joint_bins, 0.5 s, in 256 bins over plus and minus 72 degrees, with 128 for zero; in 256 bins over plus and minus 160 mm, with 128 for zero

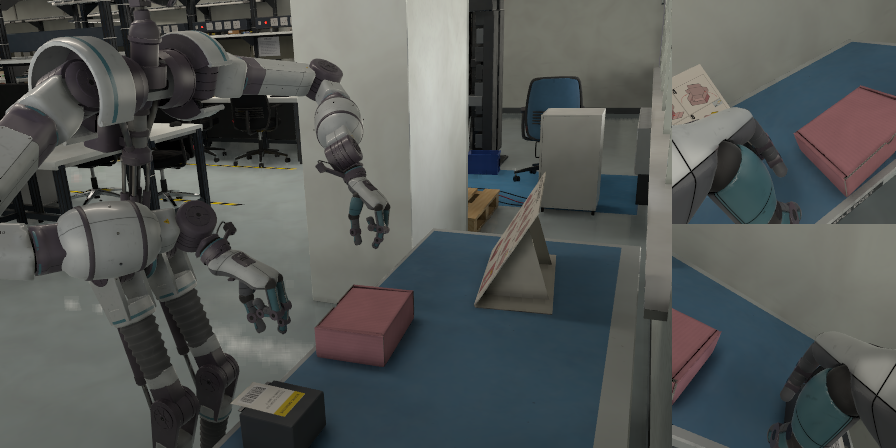R joints 32 66 -54 134 6 -69 78, 503 -249 150, 17 1 -99, 98 -9 17, 18, tips 21 32 153, 23 85 155, 8 54 93. L joints 82 74 -102 129 33 -41 72, 509 234 166, -4 -21 -98, -98 20 0, 21, tips 22 -29 153, 23 -85 154, 9 -54 92. Torso joints 547. Base. Camera 1155 -1194 714, -44 85 -30, 90 44 -6

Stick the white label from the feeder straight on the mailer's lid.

109 157 136 126 107 152 163 39 128 128 128 128 128 128 128 128 128 128 129 128 129 127 128 129 49 127 135 130 127 119 130 128 128 130 128 128 128 128
